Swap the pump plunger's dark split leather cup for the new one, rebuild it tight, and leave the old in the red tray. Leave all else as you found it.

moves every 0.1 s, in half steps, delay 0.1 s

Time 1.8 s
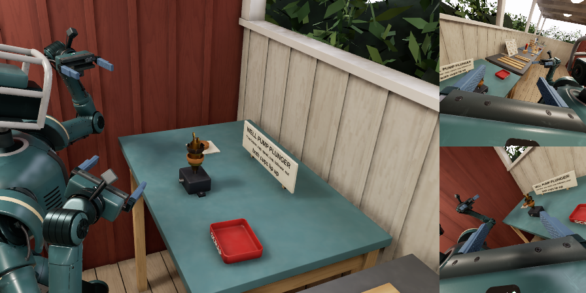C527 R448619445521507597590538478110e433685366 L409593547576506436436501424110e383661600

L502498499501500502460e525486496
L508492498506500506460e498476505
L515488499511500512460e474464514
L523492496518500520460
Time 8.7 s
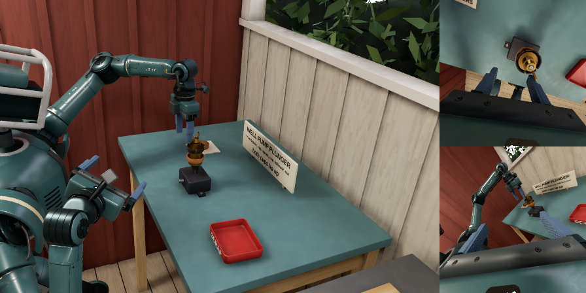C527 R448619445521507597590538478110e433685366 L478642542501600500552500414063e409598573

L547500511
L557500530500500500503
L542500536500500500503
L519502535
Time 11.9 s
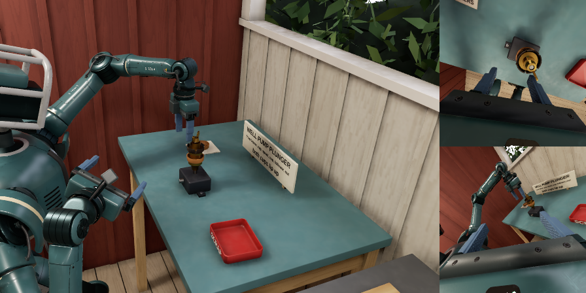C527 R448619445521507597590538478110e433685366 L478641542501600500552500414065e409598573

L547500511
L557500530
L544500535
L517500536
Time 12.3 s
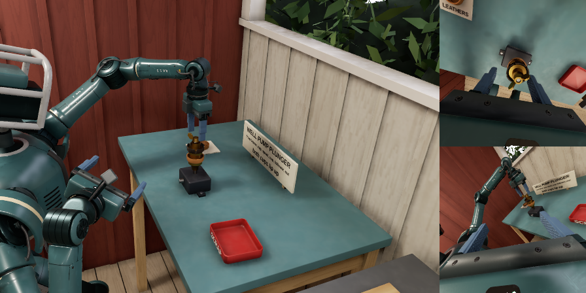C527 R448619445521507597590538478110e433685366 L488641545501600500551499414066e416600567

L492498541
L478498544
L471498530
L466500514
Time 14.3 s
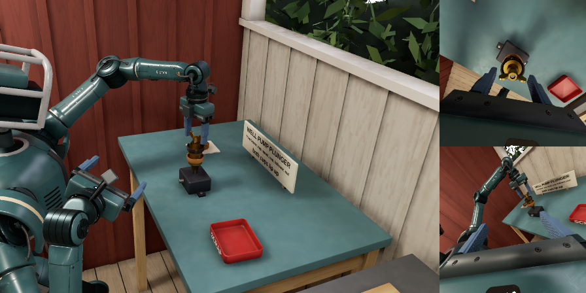C527 R448619445521507597590538478110e433685366 L487642539501600499571499429066e417599565

L500500500
hold
hold
L500500500500488500500
L500502500500480500460
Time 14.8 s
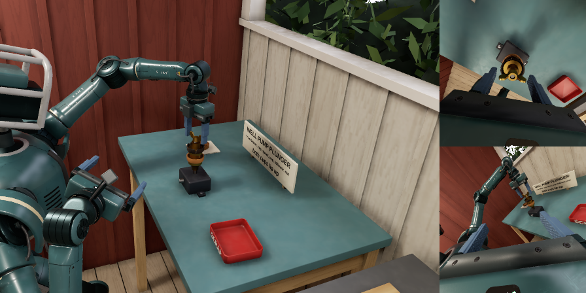C527 R448619445521507597590538478110e433685366 L487642540501600500570499429066e417599565

L500502500500486500460
L500502500500494500460
L500500500500498500460
L500500500500496500490
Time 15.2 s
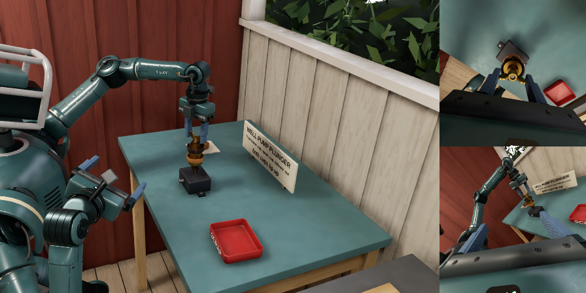C527 R448619445521507597590538478110e433685366 L487642540501600500577499437052e417598565

L500500500500478500490
L499498498500460500490
L499496498500450500500e495486491
L500496500500448500500
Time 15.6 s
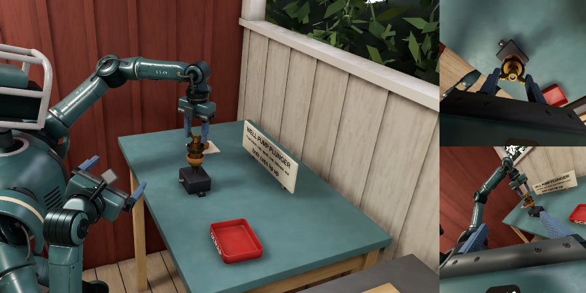C527 R448619445521507597590538478110e433685366 L487642540501600500587499450052e416598565

L500496500500448500500
L500498500500452500500
L500500500500470500500
hold
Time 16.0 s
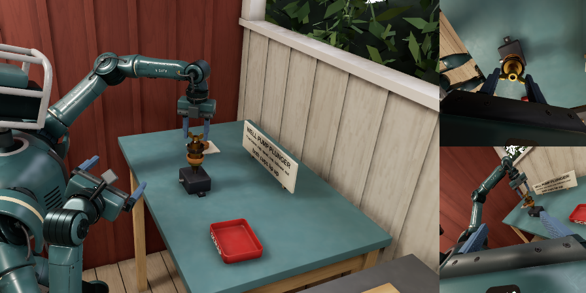C527 R448619445521507597590538478110e433685366 L487642539501600499599499487052e416595563

hold
L500482500
L499466503500506500500
L497466506500516500500
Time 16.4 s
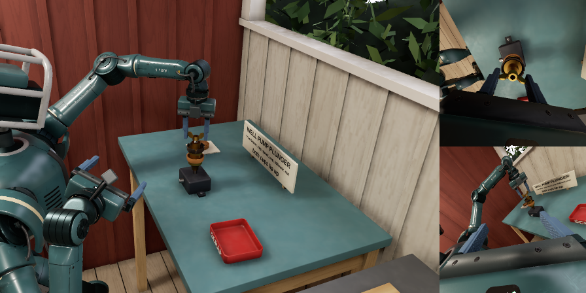C527 R448619445521507597590538478110e433685366 L487640540501600499600499491052e416595563

L495476512500528500500
L492486518500534500500
L490494524500534500500
L486500528500536500500
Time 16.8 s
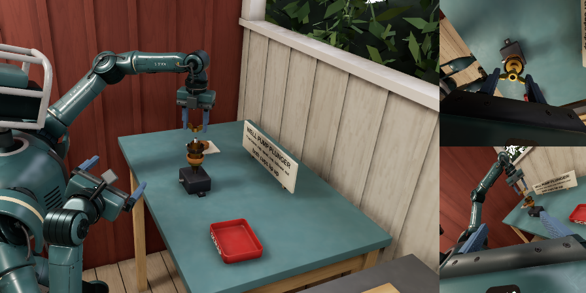C527 R448619445521507597590538478110e433685366 L486635542501600499596499473052e415595563

L485506531500536500500
L484512534500536500500
L481520536500536500500
L480526538500534500500e475510534
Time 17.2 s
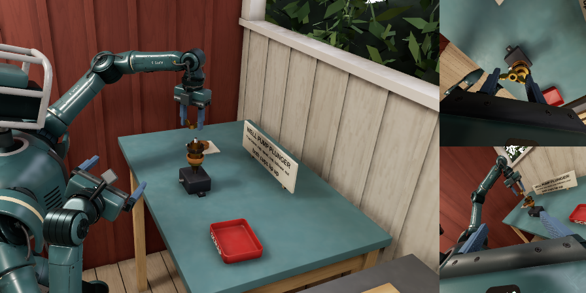C527 R448619445521507598590538478110e433685366 L482636549501600499585499448052e411596569

L481530540500534500500
L481534540500536500500
L481540540500536500500
L481546540500534500500
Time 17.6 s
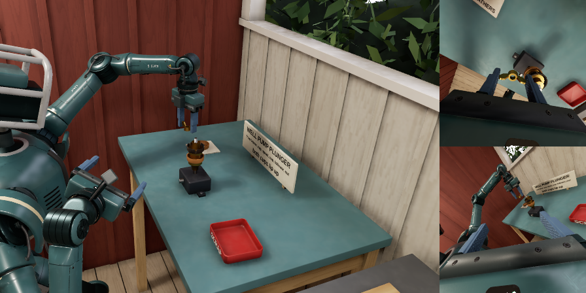C527 R448619445521507598590538478110e433685366 L478643557501600499568499427052e406600577

L482550537500534500500
L482556535500536500500
L484562534500536500500
L487566530500536500500
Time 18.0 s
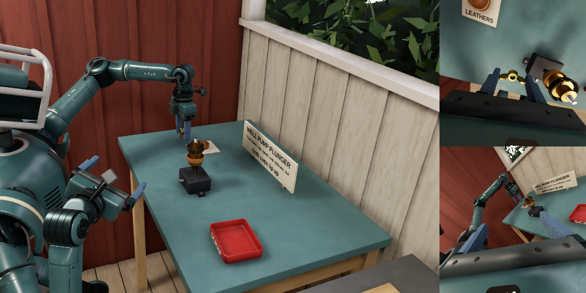C527 R448619445521507598590538478110e433685366 L474654566501600499546499411052e401607585

L488570527500536500500
L491574521500534500500e490528519
L492576515500532500500
L494570510500520500500
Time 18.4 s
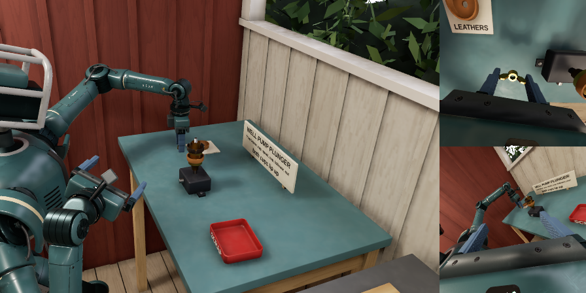C527 R448619445521507597590538478110e433685366 L471670572501600499520499402052e398614591

L497562506
L499546503
L500532500
L500516500
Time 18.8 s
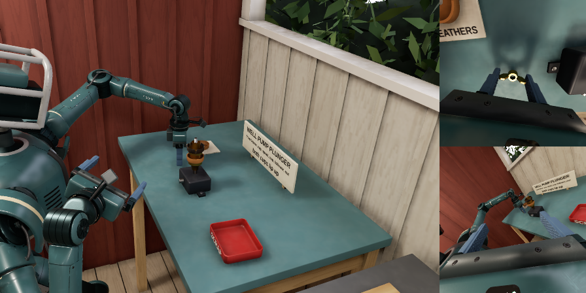C527 R448619445521507597590538478110e433685366 L470683573501600499511499401052e398619593

L500504500
hold
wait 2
L500500500500502500510
hold
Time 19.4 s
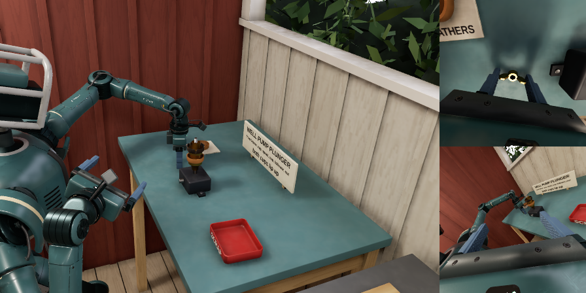C527 R448619445521507597590538478110e433685366 L470685573501600499511499401052e398620593

hold
hold
L500496500
L500482500
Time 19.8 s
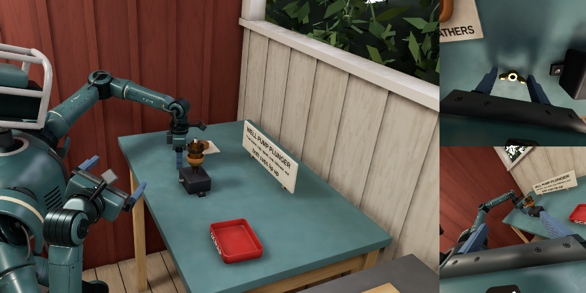C527 R448619445521507597590538478110e433685366 L470685573501600499510499401062e398620594

L501460497500500500523
L503432496501500497500
L504412495501500493500e488464491
L508400486502500487500
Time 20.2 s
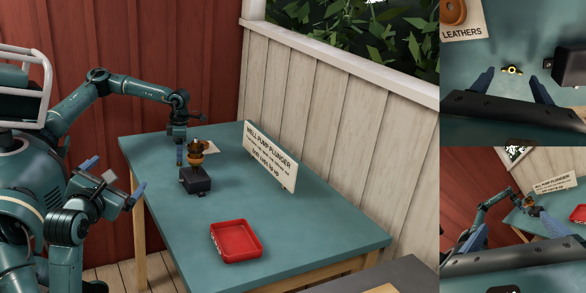C527 R448619445521507597590538478110e433685366 L471674573502600500510499401079e398617593

L514398476502498483500
L519402464502500478500
L523408455504500477500
L528414444503500476500
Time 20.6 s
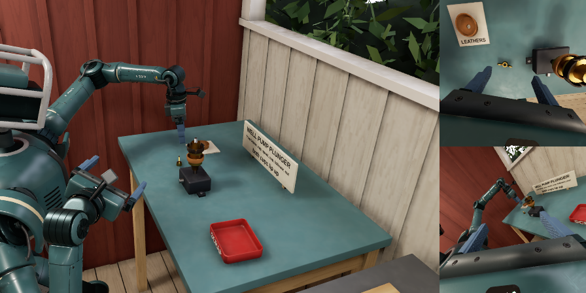C527 R448619445521507598590538478110e433685366 L474652567516599501510500401085e395609590

L534422433504500473500
L537434425504500470500e509462470
L541448421503500469500e509464470
L538472427502500467500
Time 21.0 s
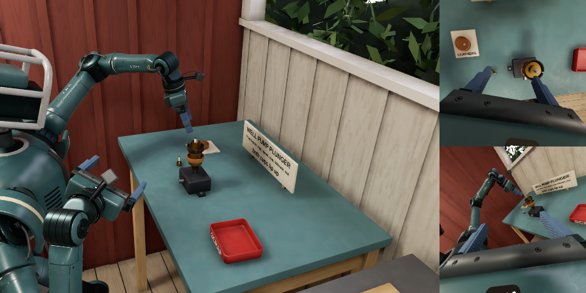C527 R448619445521507597590538478110e433685366 L482636551537593504511500401085e397601585

L532494442502500467500
L521510463503500476500
L511518483501500486500
L505516493
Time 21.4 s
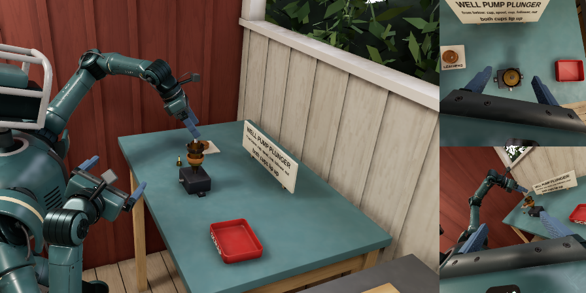C527 R448619445521507597590538478110e433685366 L488635540555583506511500401085e398598581

L502508499
hold
hold
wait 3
L500516500
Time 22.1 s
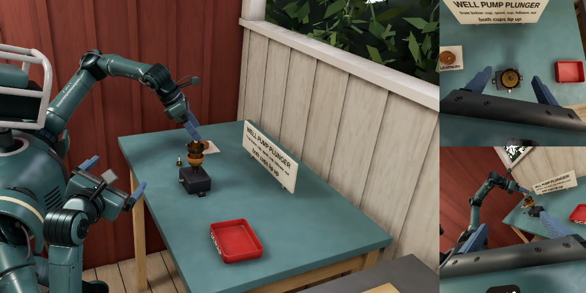C527 R448619445521507597590538478110e433685366 L488636540556583506511500401085e398599582

L500532500500500500489
L502546499
L502550499
L500546500e501510506
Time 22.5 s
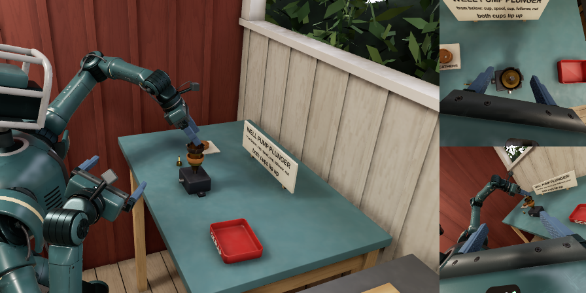C527 R448619445521507597590538478110e433685366 L488642540556583506511500401074e399601583

L498534501e499504503
L500516500
L500506500
hold
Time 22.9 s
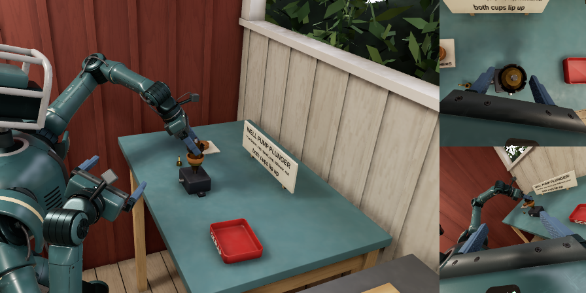C527 R448619445521507597590538478110e433685366 L488650540556583506511500401074e400602584

L500500500500500500477
hold
hold
hold
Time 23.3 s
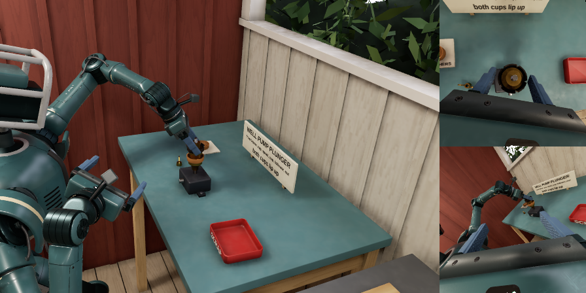C527 R448619445521507597590538478110e433685366 L488650540556583506511500401064e400602584

hold
hold
L500500500500500500492
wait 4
L500482500
L500462500
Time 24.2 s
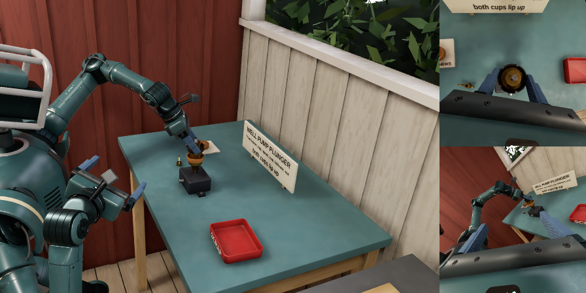C527 R448619445521507597590538478110e433685366 L488650540556583506511500401056e400602584

L499442498
L501434493500502500500
L512446468500510500500
L527468437499516498500
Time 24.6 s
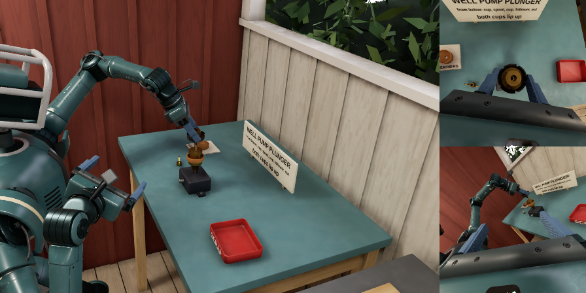C527 R448619445521507597590538478110e433685366 L489638539556583505509500400056e399600582

L537498418500518500500e546486455
L541520412500516500500e552490449
L541532412499514498500
L538536411499512498500
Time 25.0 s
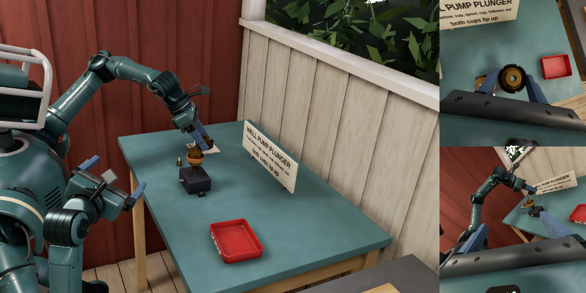C527 R448619445521507597590538478110e433685366 L497638521556583498497500400056e408597572

L538540411500512500500
L539542413500512500500
L538544415499512498500
L536544416499512498500
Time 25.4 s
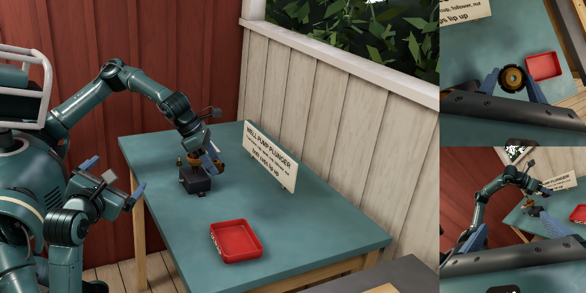C527 R448619445521507597590538478110e433685366 L506648501556583493488500401056e421599560

L536548416499512498500e544524435
L536550419500512500500
L534554420500512500500
L535556422499512498500
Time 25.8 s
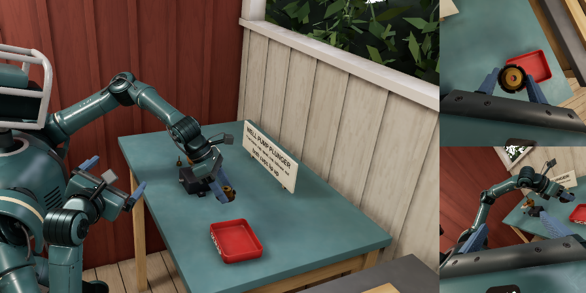C527 R448619445521507597590538478110e433685366 L514659483555583488479500402056e431605545

L533562427499514498500
L529568436499516498500
L517570461500510500500
L508564485500504500500
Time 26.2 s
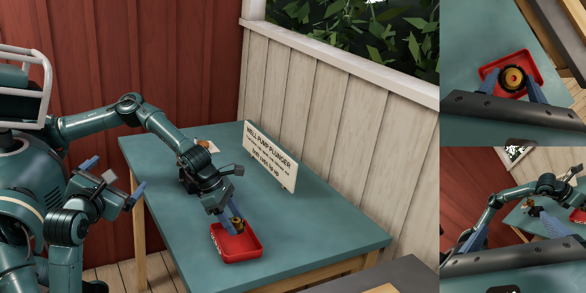C527 R448619445521507597590538478110e433685366 L520673467553583482468500405056e439617532

L504548498
L500532500
L498516501
L498504501
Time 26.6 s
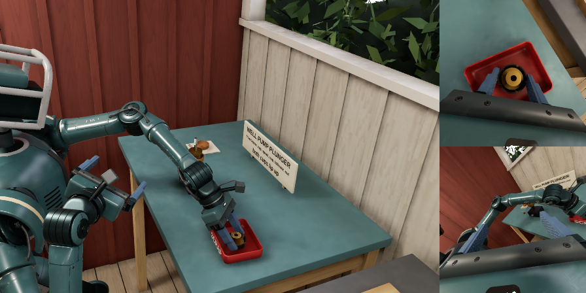C527 R448619445521507597590538478110e433685366 L521683466553583481468500405056e441623530

L499500503500500500500
hold
L500502500500500500511
hold
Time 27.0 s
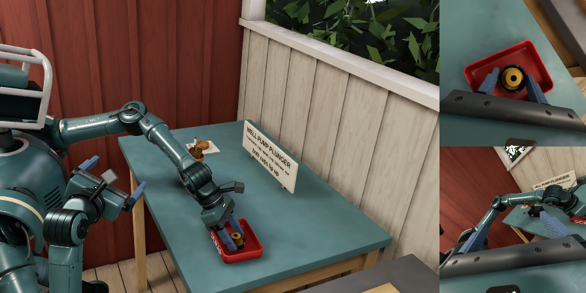C527 R448619445521507597590538478110e433685366 L521683467554582482468500405056e441623530

hold
hold
L500496500
L500480500
